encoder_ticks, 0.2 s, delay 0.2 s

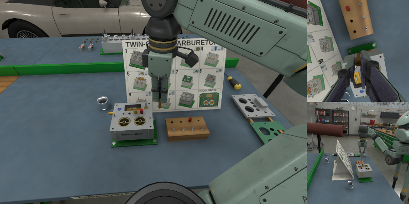R joints 60 116 -55 118 131 -104 -19, 539 64 1041, 0 0 -100, -100 -2 0, 10. Torso joints 583. Base. Head 13 45. Camera 235 18 1316, 69 15 -70, 22 -98 0
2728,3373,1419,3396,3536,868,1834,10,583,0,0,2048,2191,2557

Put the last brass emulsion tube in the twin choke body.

2564,3384,1426,3366,3544,852,1982,7,584,0,0,2048,2191,2557
